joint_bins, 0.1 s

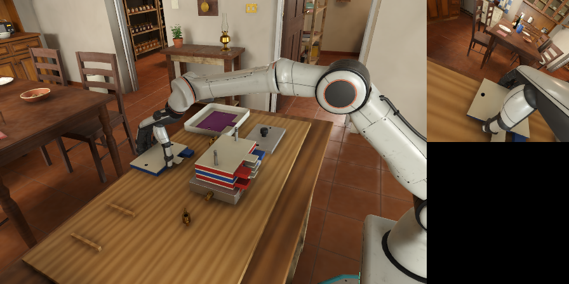R joints 1 40 63 -8 46 -4, 866 33 36, 1 15 -99, 99 -14 -1, 115, tips 23 1 178, 30 135 179, 5 138 178, -18 140 172, -39 133 153. Torso joints 379. Base. Camera 302 627 566, 41 -75 -52, -89 -46 -5

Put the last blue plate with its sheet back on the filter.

128 127 127 127 130 128 186 128 128 128 128 128 128 128 128 128 128 128 128 128 128 128 128 128 128 128
